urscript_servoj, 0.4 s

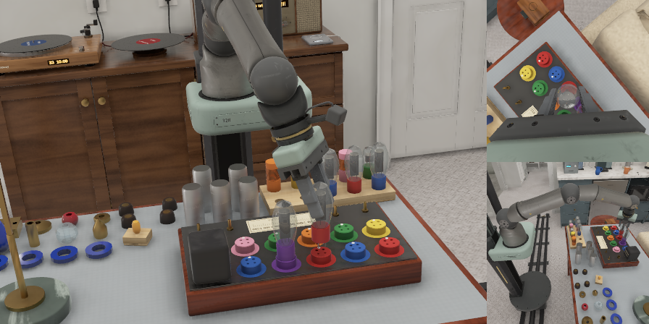R joints 6 63 17 45 2 61 -56, 792 60 160, 19 28 -94, 82 -57 0, 42. Torso joints 510. Base. Camera 1767 -186 675, -91 11 -39, 15 99 -7
servoj([0.1119, 1.1015, 0.2910, 0.7941, 0.0268, 1.0618, -0.9804])
rq_move(157)
set_torso([0.510])
set_base([0.000, 0.000, 0.0000])

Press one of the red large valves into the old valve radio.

servoj([0.1160, 1.1080, 0.2937, 0.7987, 0.0327, 1.0567, -0.9759])
rq_move(181)
